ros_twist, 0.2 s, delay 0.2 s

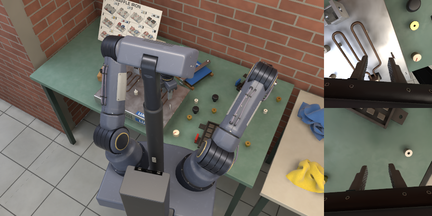R 560 -371 906, 0 0 -100, -3 -100 0, 44. L 463 66 968, 0 1 -100, -73 -69 0, 42. Base. Camera -486 -137 2096, 60 15 -79, 22 -98 -1

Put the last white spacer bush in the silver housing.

right_twist: {linear: {x: 0.009, y: -0.133, z: -0.060}, angular: {x: 0.02, y: 0.02, z: -0.05}}
right_gripper: {position: 0.044}
left_twist: {linear: {x: 0.137, y: -0.208, z: -0.050}, angular: {x: 0.02, y: 0.05, z: -0.76}}
left_gripper: {position: 0.042}
cmd_vel: {linear: {x: 0.000, y: 0.000}, angular: {z: 0.00}}
